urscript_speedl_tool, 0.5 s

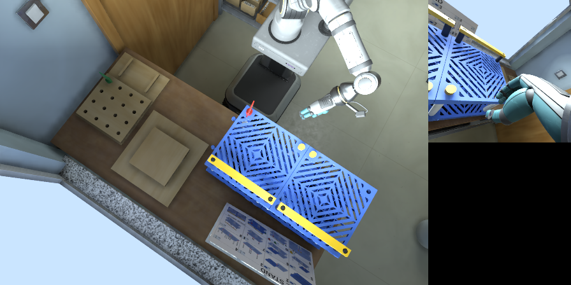R 336 935 308, -9 99 -5, -97 -10 -24, 26, tips 13 20 105, 14 60 104, 3 57 105. Base. Camera 1264, 0 98 22, 100 1 0

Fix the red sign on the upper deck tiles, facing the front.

speedl(in_tool([-0.089, 0.194, 0.026, 0.10, -0.08, 0.75]), a=5)
rq_move(172)
set_thumb([0.000, 0.000, 0.000])
set_index([0.000, 0.000, 0.000])
set_middle([0.000, 0.000, 0.000])
set_base([0.000, 0.000, 0.000])
